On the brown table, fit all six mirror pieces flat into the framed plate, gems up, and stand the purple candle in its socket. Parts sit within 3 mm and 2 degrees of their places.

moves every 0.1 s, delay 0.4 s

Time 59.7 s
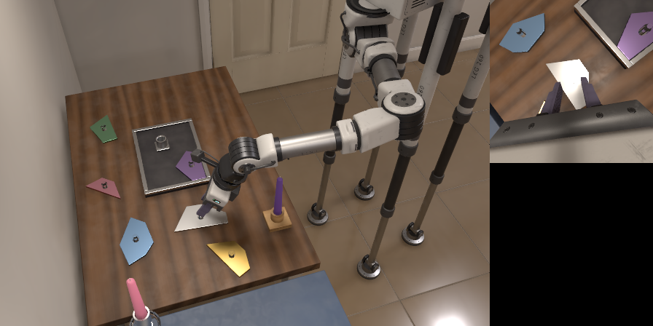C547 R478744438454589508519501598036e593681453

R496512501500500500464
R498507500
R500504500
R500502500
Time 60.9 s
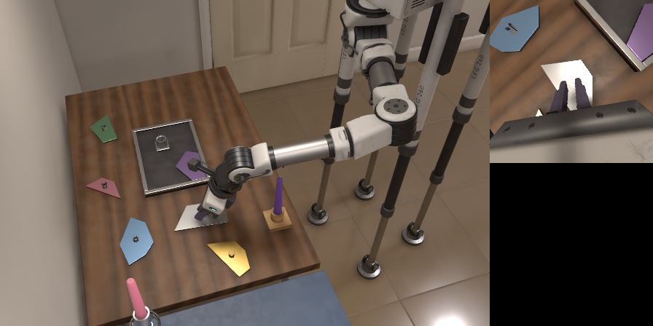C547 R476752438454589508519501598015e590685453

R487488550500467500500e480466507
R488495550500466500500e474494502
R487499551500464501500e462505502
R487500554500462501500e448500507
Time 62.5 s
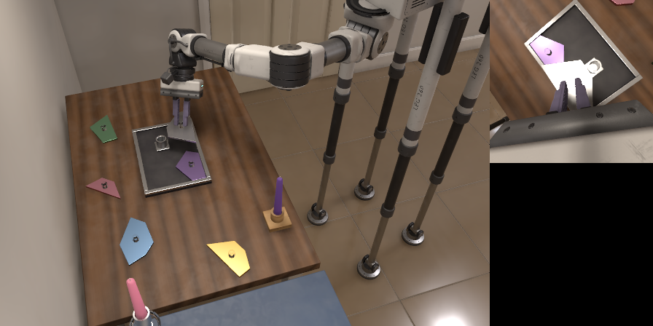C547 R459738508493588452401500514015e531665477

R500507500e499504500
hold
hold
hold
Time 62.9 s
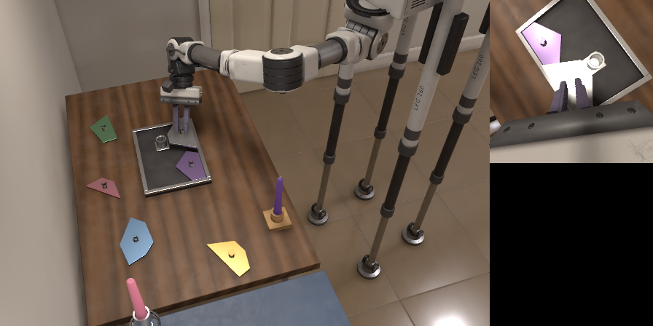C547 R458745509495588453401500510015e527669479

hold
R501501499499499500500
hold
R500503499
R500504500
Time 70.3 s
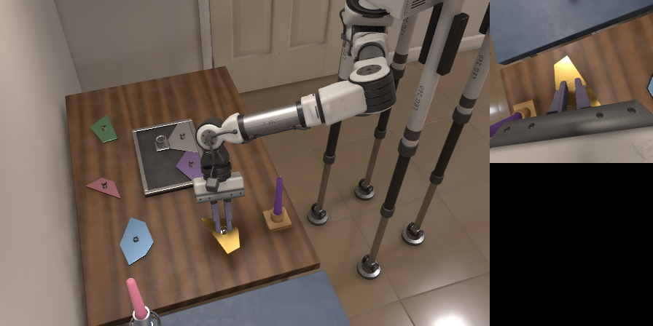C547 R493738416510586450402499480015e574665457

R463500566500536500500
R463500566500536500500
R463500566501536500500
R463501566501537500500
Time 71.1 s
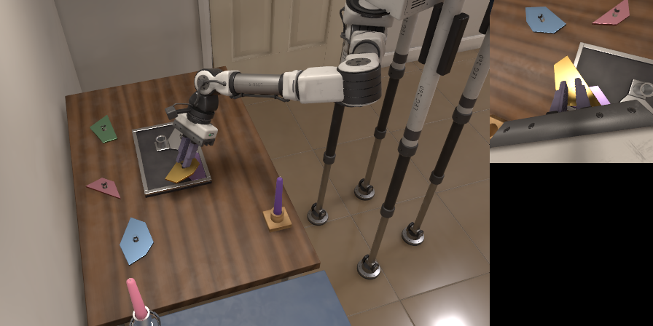C547 R462736471463586466433501574015e567663459

R469500556501531500500
R475501545500525500500
R484508529500517500500
R491515516500509500500
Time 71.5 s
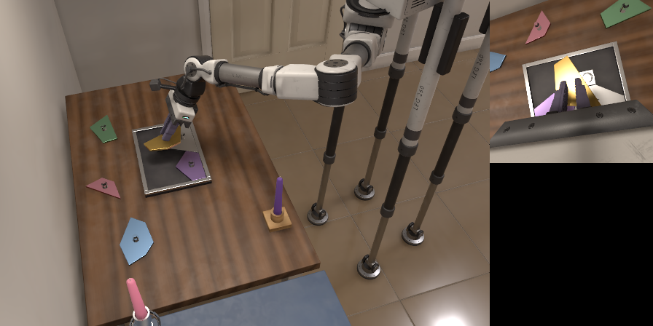C547 R447736497451587488477501597015e555665462

R496521506
R499522502500501501500
R500518500
R501511499
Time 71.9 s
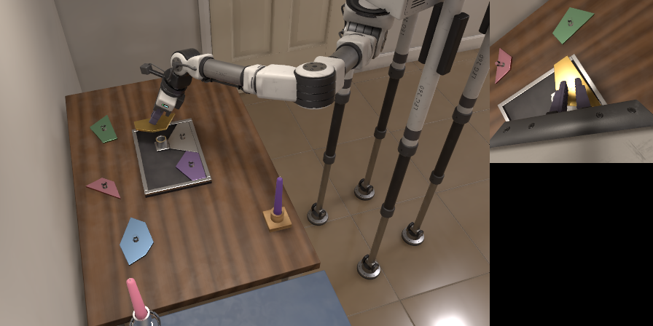C547 R438738514451587503508501600015e544670466

R500505499
hold
hold
hold
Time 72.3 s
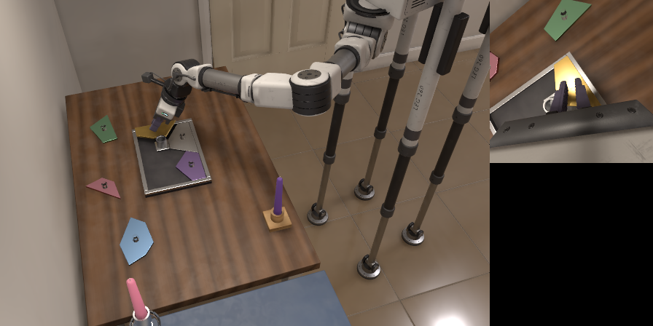C547 R437746515450586504510501599015e542675466

hold
R501500500
R501501500500499500500
R501503500
R500504500
R500505500
R500506500
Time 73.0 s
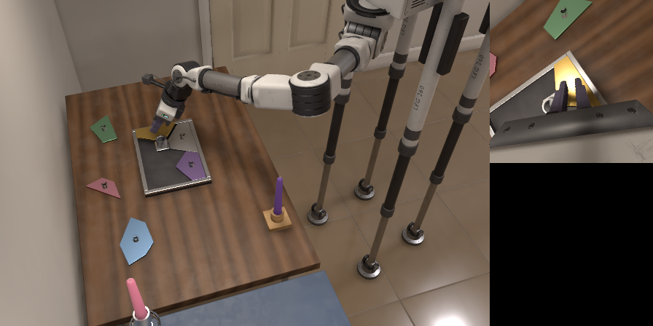C547 R437747514450586504510501599015e542676466

R500506500
R499506500
hold
hold
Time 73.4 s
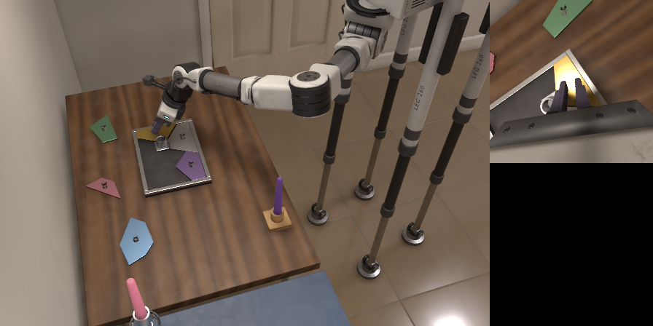C547 R438748514450586504509501600015e542677466

R500502500500500498500
R501498500
R500493500
R501491500
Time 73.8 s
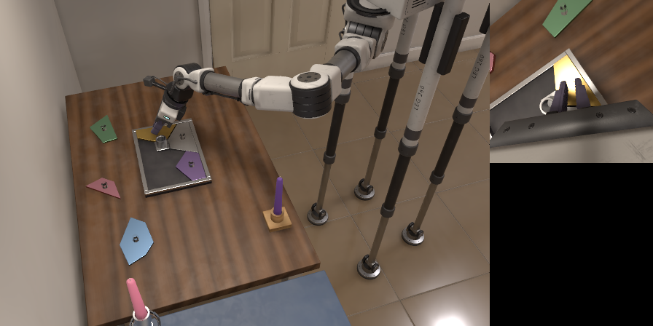C547 R438749514449586504509501600015e542677466

hold
hold
hold
hold
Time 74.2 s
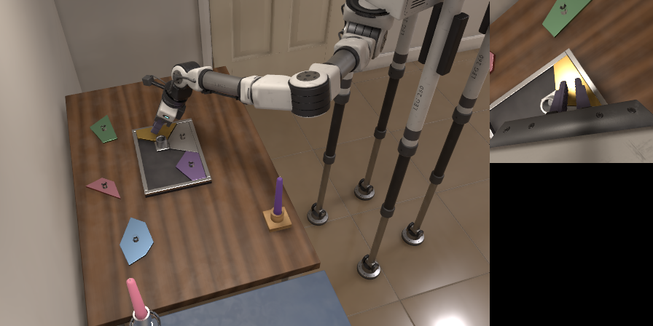C547 R438748514451587504509501600015e542676466

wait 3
R499501500500501500500
R499502500
R499503500
R500504500
R500505500
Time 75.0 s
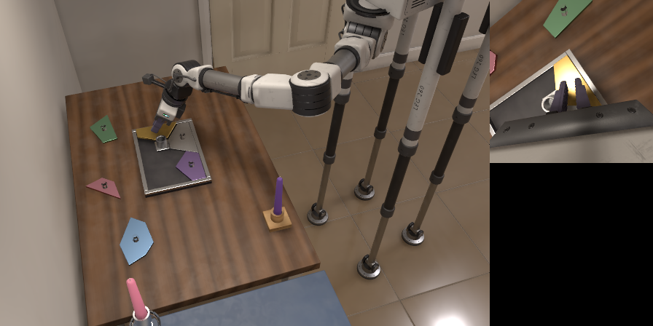C547 R438747514451587504509501600015e542676466

R500505500
R500505500
R500505500
R500506499
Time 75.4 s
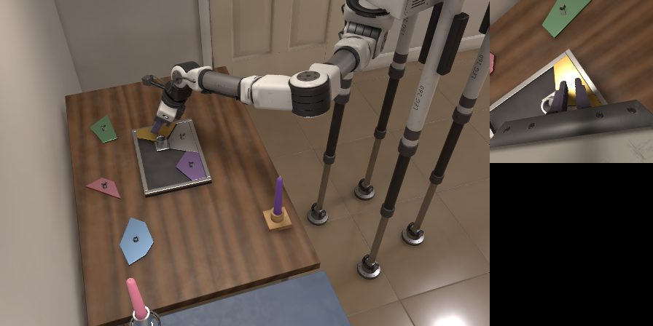C547 R438748514451587504510501599015e542676466

hold
hold
R500499500500501500500
R500495500
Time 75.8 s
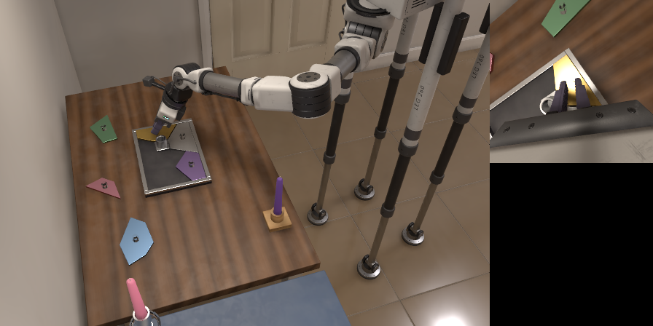C547 R438749514451587504510501599015e542677466

R500492500
R500491500
hold
hold
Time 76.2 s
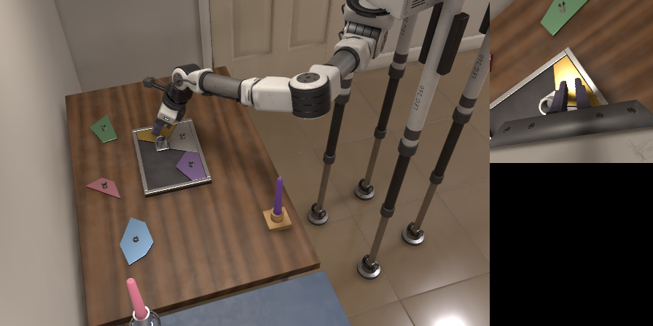C547 R438750514451587505511501599015e542677466

hold
hold
hold
hold
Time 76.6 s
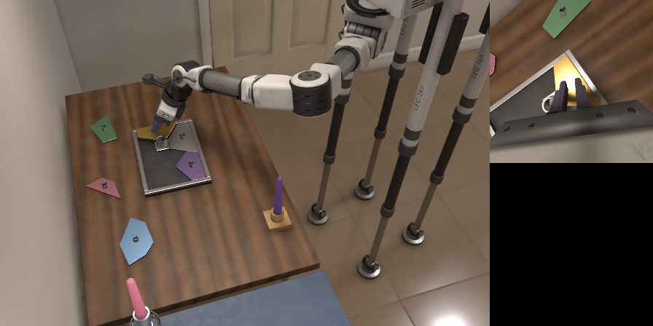C547 R438747514451587505511501599015e543676466

hold
R500501500
hold
R500503500
R500504500
R500505500
R500505500
R500504500
R500504500
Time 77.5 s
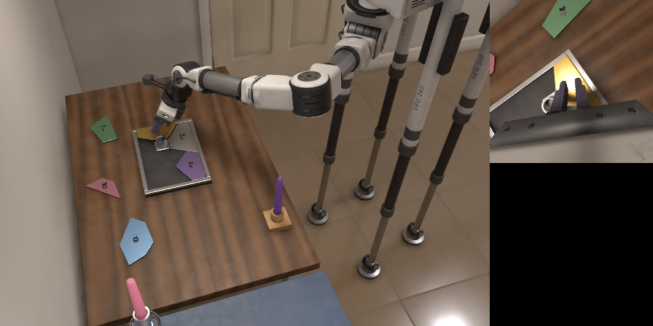C547 R438748514451587505511501599015e542676466

R500502500500501499500
hold
hold
R500502500500500500500
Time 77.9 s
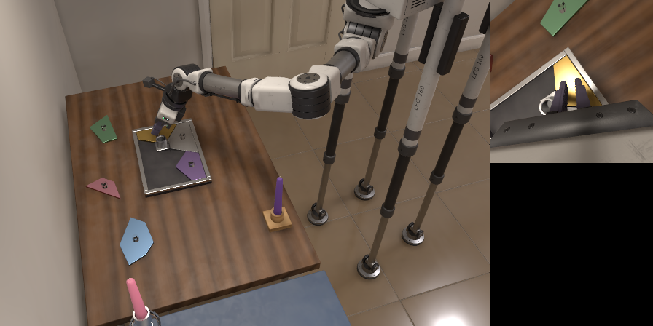C547 R438750514451587505511501599015e542678466

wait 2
R500499500
R501495500500501500500
R500492500
R500491500
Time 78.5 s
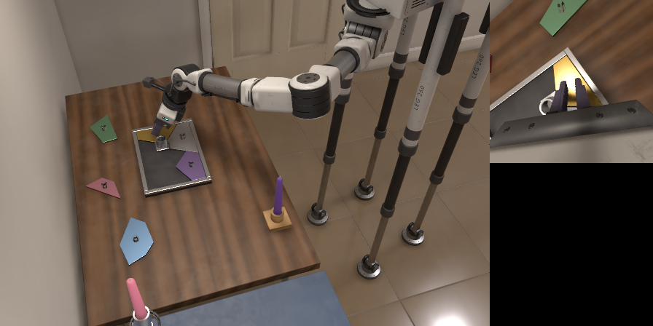C547 R438750514451587505512501599015e542678466

hold
hold
hold
hold
hold
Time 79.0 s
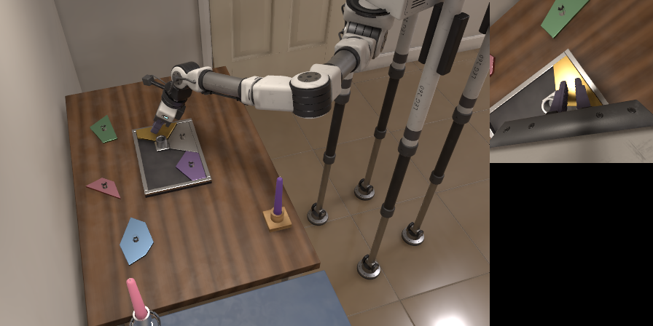C547 R438747514451587506512501599015e543676466

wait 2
R500501500
hold
R500503500
R500504500
R500505500
R500505499
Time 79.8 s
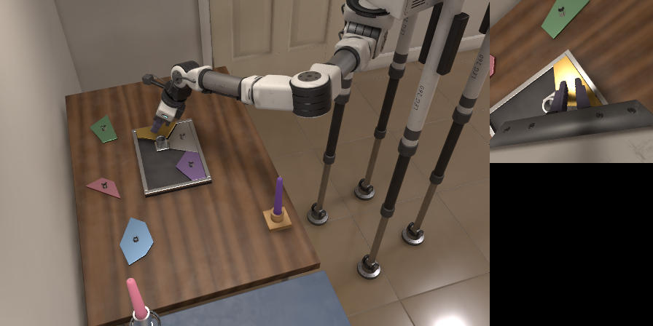C547 R438747514451587506512501599015e543676466

R500504499
R500503500
R500502500
hold
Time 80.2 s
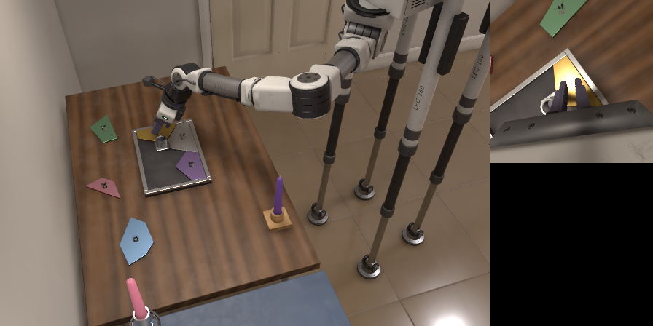C547 R438749514451587506512501599015e542677466

hold
R500502500500499500510
R500502500500499500509
hold
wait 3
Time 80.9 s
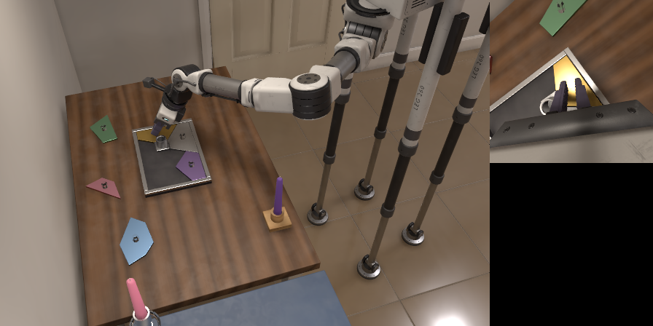C547 R438750514451587506512501599015e542678466

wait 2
R500492500e500492501
R499484498
R495475491500496500500
R489473481500490500512
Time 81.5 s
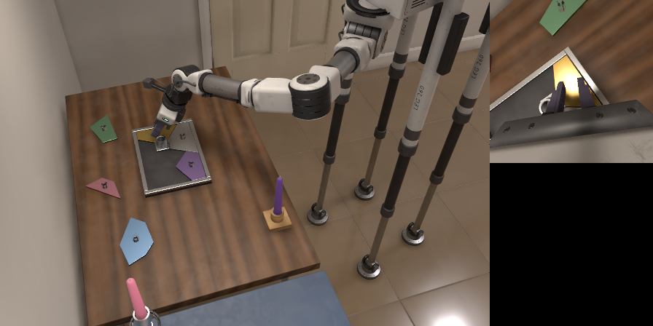C547 R438750514451587505512501599024e542678466

R480478467500482501500
R474487454500475501500
R469495445500470501500
R467498441499468502500
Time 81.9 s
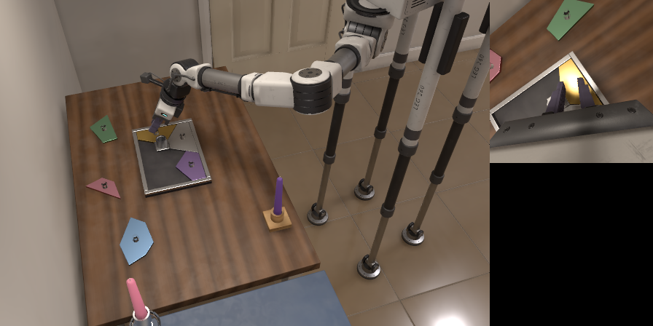C547 R437743512451587504508501600024e543674466

R465501439499467502500
R467505440499468502500
R471510448499472502500
R477514458498477501500
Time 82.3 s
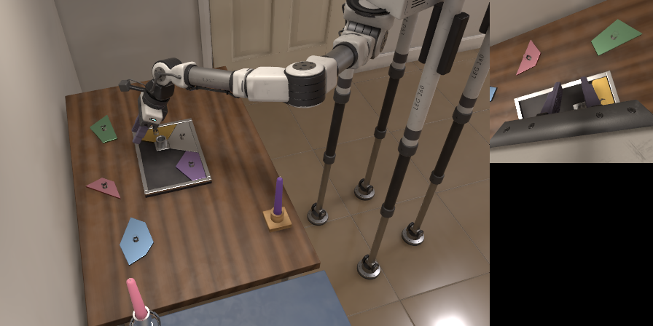C547 R428738496451586489479500598036e539672469

R484513472499485501500
R491509484499492501500
R497505493
R499501498499499500500
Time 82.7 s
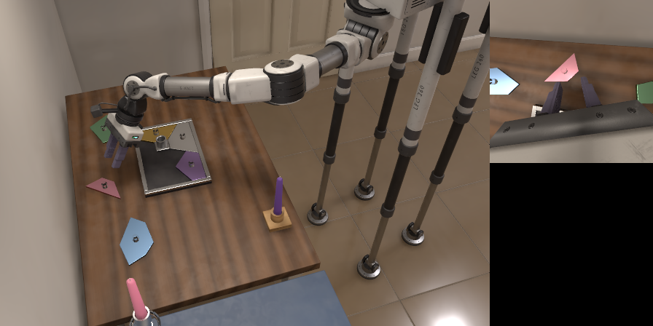C547 R415739473458585469441500580036e528676477

R500500500
hold
hold
R499504499
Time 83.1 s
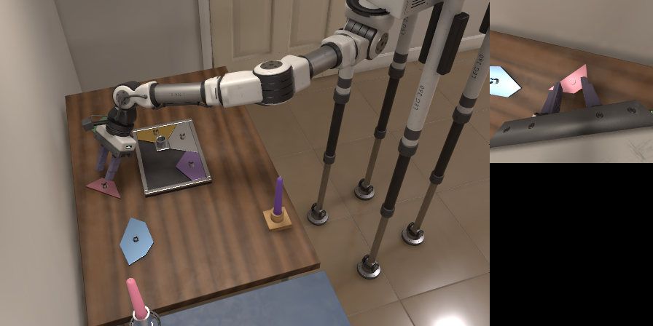C547 R411743465462584462429500571036e522680482

R498509498
R497514497
R496517496
R497516496
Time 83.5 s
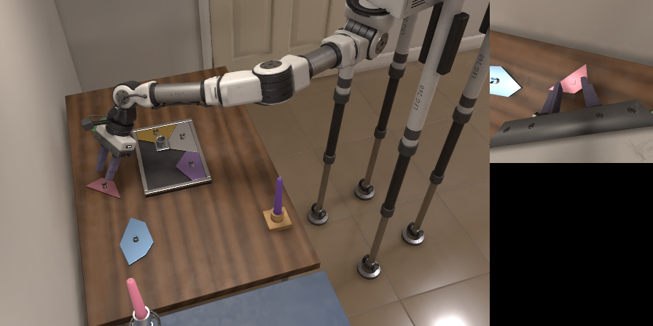C547 R411743466462584462429500571036e522680482

R498513497500500500464
R499507498
R499504500
hold
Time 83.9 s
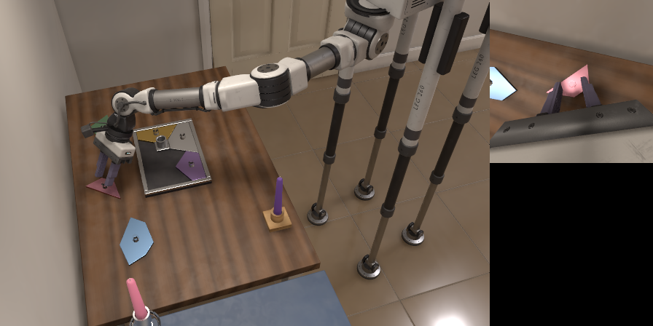C547 R409749464462584462429500571036e521683483

R500501500
hold
hold
hold
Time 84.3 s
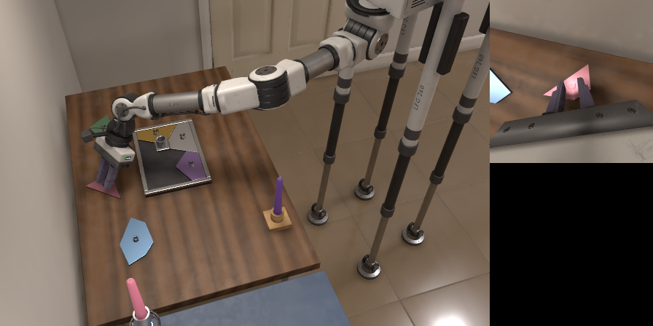C547 R409751464462584462429500571017e520685484

R500493500
R501485501500501500500
R506477508500507500500
R513476518500514500500
R522481531500523500500
R530490542501531500500
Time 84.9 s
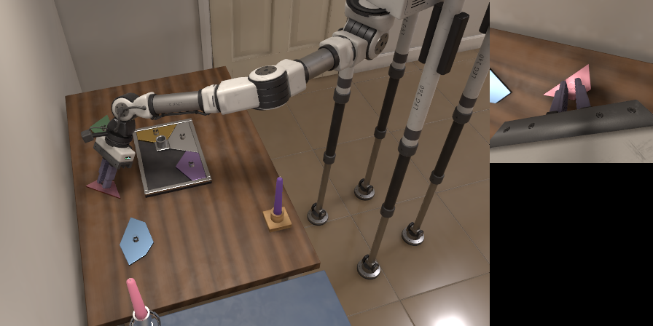C547 R409751464462584462429500571015e520685484

R536498550501538499500
R538499553501541499500
R534500548500537500500
R528500540501530500500
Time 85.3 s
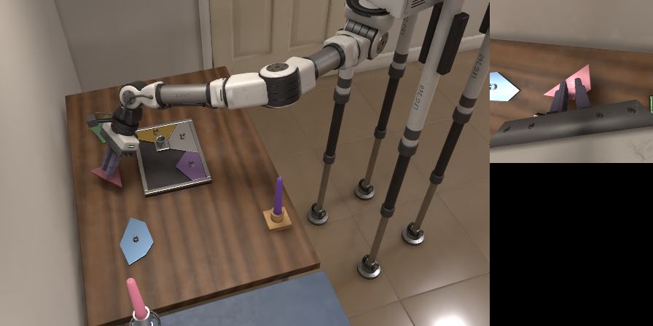C547 R413743470456584468442501582015e528678477

R518502527501520500500
R510504515501512500500
R504508506
R501511502500502499500
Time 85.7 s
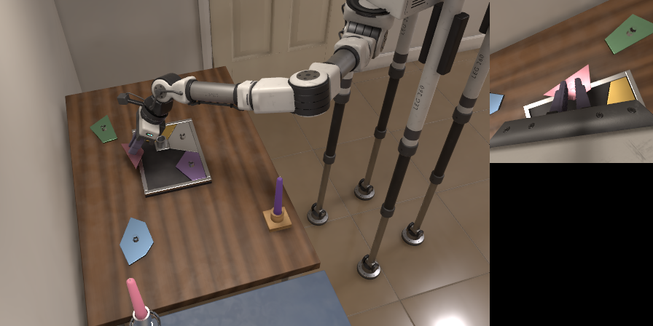C547 R426742487448585491485501599015e543676466

R500510501
R500507500500500500500
R500504500
hold
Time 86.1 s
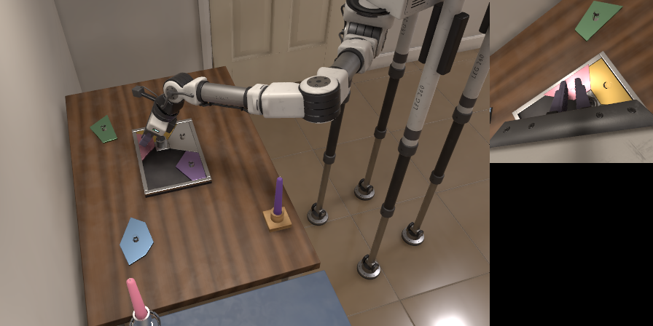C547 R433743497447585504509501600015e547678463

hold
hold
hold
hold
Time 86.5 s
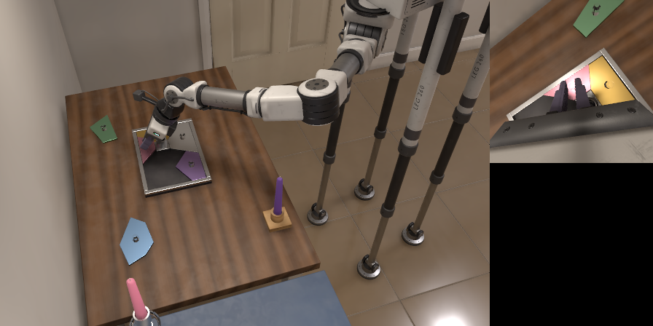C547 R433747497447585505510501599015e547680463

hold
R500502499
R500504500e499497501
R500506500e498500501
R500505500
R500505500
R500504500
hold
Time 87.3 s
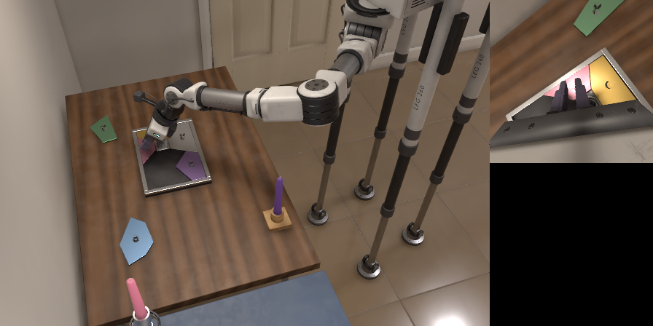C547 R433748497447585505510501599015e547679463

hold
R500501500500500500510
R500501500500500500509
hold
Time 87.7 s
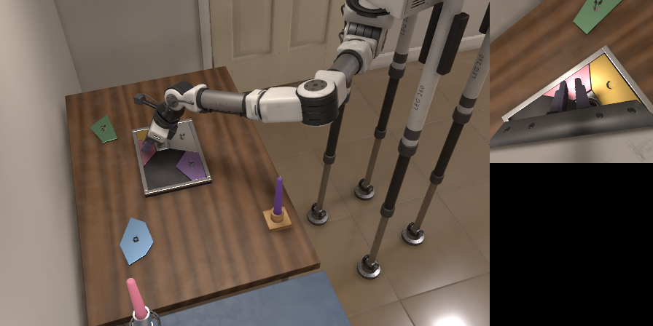C547 R433750497447585505510501599015e546680463

hold
hold
hold
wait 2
R500493500
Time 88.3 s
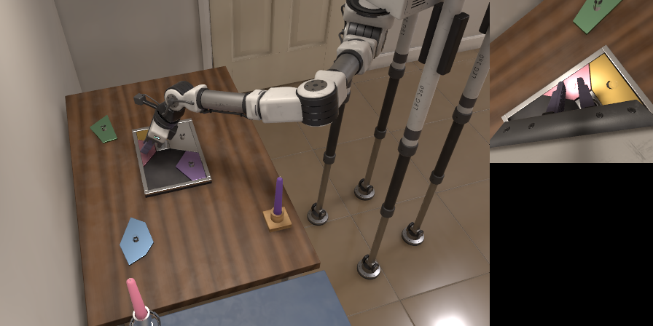C547 R433750497447585505510501599024e546680463

R500486501
R498479502500498500500
R494479505500495500512
R484485513500487500500
R473493520500479501500
R462498529500471501500
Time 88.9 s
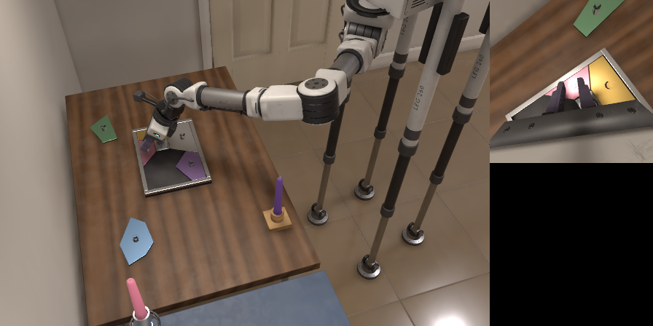C547 R433747497447585505510501600024e547679463

R456500533499465501500
R452500537499462502500
R452501536499462502500
R458504532499467502500
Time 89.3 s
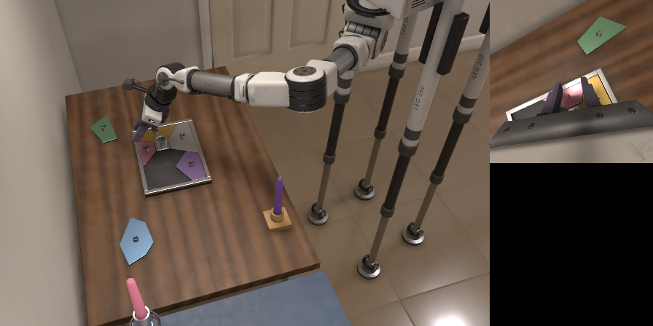C547 R425741503447584494489500599036e540674468

R466506527499473501500
R478507517499482501500
R488505510499490500500
R495502502499496500500
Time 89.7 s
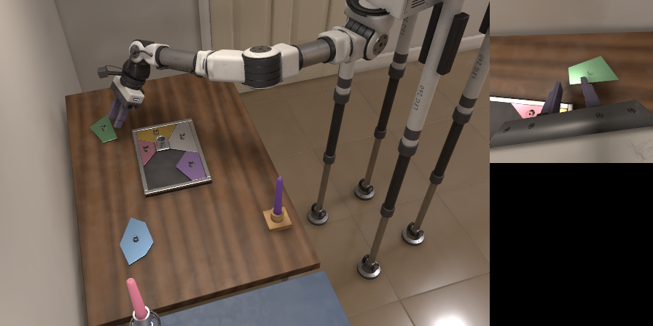C547 R406741517454583468442499582036e515676491

R499501501
hold
hold
hold
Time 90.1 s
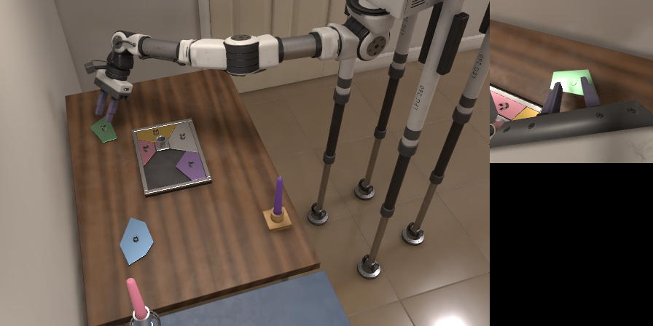C547 R399743523462583458426500567036e504681512

hold
R499504499
R498509497
R497515496
R497517495
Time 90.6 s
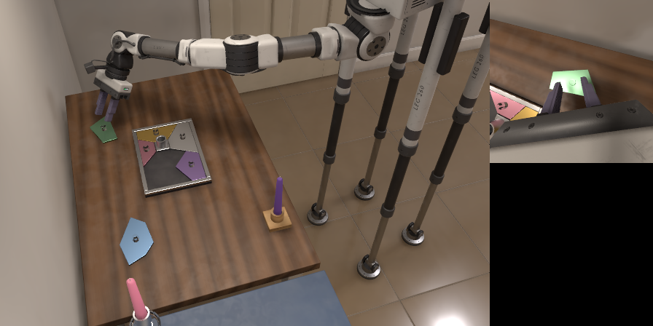C547 R398743523462582458425500567036e503682514

R497516496
R498512497500499501464
R499508499
R499504499500500500500
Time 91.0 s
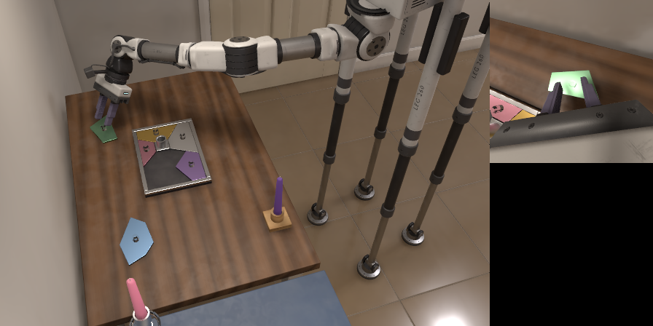C547 R398747522462582458425500567036e503683514

hold
hold
hold
hold
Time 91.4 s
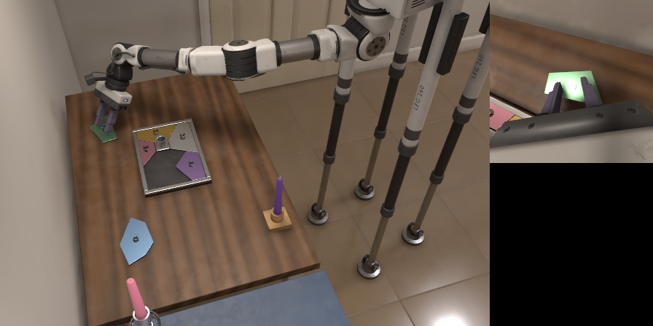C547 R397752521462582458425499566036e503687515

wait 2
R500491500
R502481499500501500500
R507469494500506500500
R514464486500513500500
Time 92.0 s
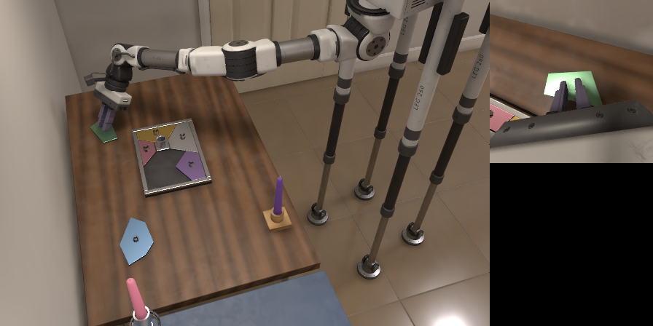C547 R397752521462582458425500566015e502687515

R524468475500523500500
R534477467501531500500
R541488460501537499500
R544495458501541499500
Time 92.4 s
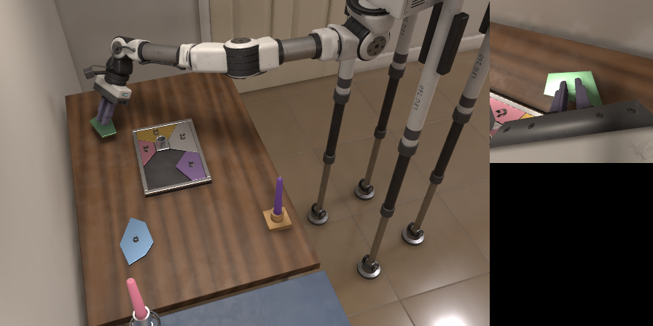C547 R398744520460582460429500570015e504683512

R545499458500542499500
R544500459500541500500
R542499460501540500500
R542500460501539500500
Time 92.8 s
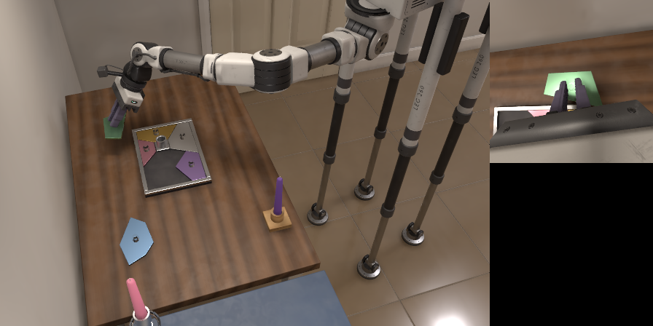C547 R412736506447583480465500594015e521674485

R542500460501540500500
R543500459500541500500
R540500462501538500500
R534501468501532500500
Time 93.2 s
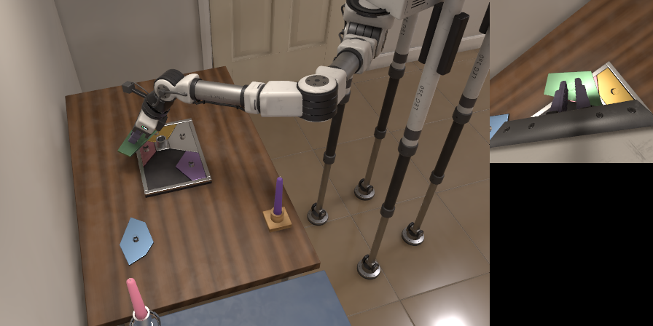C547 R429736490446583510519501598015e546677464

R524507478501522500500
R514514487500514500500
R506520494
R502523498
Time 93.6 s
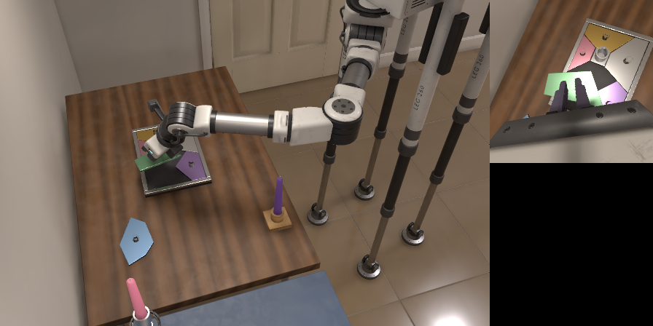C547 R444736476456584533561501579015e560689457

R500520500
R500514500
R500506500
R500502500
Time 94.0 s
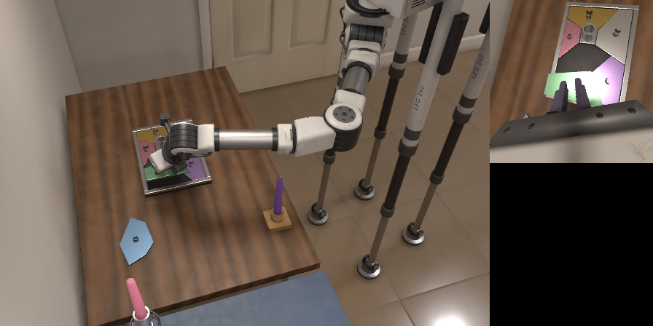C547 R451742470465584542577500564015e561694457

hold
hold
hold
R500501500
